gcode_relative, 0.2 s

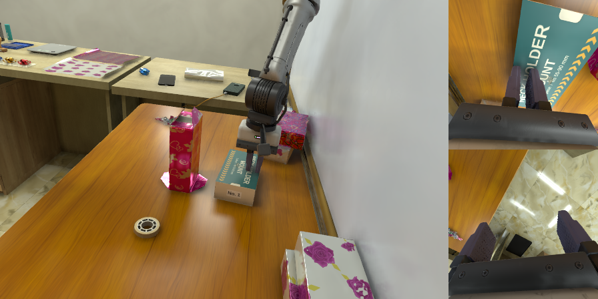R 435 15 1026, 9 20 -98, 68 -73 -9, 94. L 272 556 781, 0 0 -100, -13 -99 0, 12. Camera 912 503 1156, -88 -3 -47, -9 99 10

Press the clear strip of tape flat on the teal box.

T2 G91 G1 X1.0 Y2.9 Z-0.4
